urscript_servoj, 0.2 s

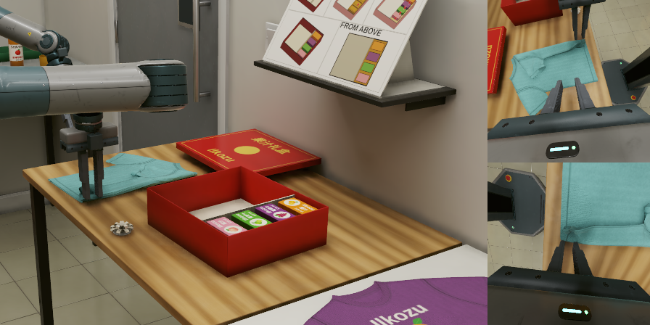R joints 92 25 -104 125 -97 78 10, 452 -66 29, 0 -1 -100, 100 0 0, 21. L joints 106 58 -117 119 -62 44 -47, 518 170 115, 0 -62 -79, -100 0 0, 31. Torso joints 704. Base. Camera -193 -1679 714, 53 78 -33, 83 -55 2
servoj([1.6046, 0.4433, -1.8225, 2.1767, -1.6883, 1.3645, 0.1702]) # right
rq_move(214) # right
servoj([1.8443, 1.0124, -2.0421, 2.0694, -1.0767, 0.7642, -0.8126]) # left
rq_move(192) # left
set_torso([0.704])
set_base([0.000, 0.000, 0.0000])

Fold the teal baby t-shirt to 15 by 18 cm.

servoj([1.6031, 0.3996, -1.8109, 2.1551, -1.6785, 1.3702, 0.1907]) # right
set_base([0.000, 0.000, 0.0002])
